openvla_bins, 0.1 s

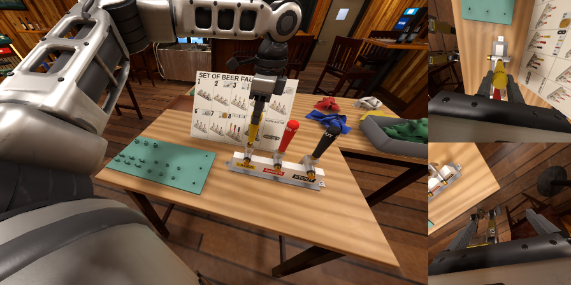R 423 84 122, 0 74 67, 82 38 -42, 110. L 123 -74 411, 0 74 67, 41 -61 68, 30. Base. Head 34 42. Camera 455, 0 -74 -67

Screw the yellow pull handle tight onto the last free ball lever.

128 128 128 128 128 128 255 128 129 130 128 128 128 0 128 128 128 128 128
